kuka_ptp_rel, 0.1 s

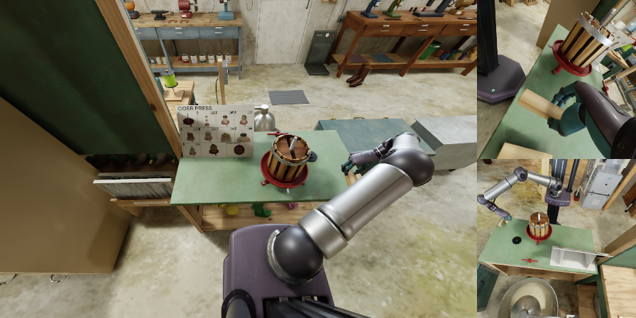R joints 60 70 11 43 11 98 -134, 412 -422 92, -10 2 -99, 15 99 0, 24, tips 15 26 124, 23 66 125, 6 66 125, -10 41 57, -22 41 51. Torso joints 696. Base. Camera 16 148 773, 59 -2 -81, -3 -100 0

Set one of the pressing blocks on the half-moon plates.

PTP_REL {A1 0.58, A2 -4.47, A3 0.06, A4 4.59, A5 2.43, A6 -2.30, A7 3.95}
GRIP(9.4)
